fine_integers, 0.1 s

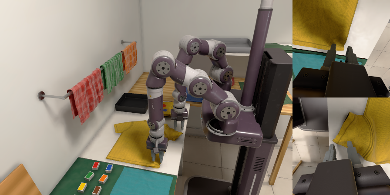R 275 -23 806, -1 0 -100, 97 25 -1, 31. L 342 251 805, -1 0 -100, -100 0 1, 28. Base. Camera 156 988 1565, 26 -84 -48, -96 -27 -5
27497,-2293,80583,-19193,-24832,130,3089,34232,25128,80515,22157,-22177,-95,2770,0,0,0

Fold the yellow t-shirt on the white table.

27376,-2204,80318,-19201,-24823,127,3089,34227,25206,80235,22160,-22153,-95,2770,5,-5,1
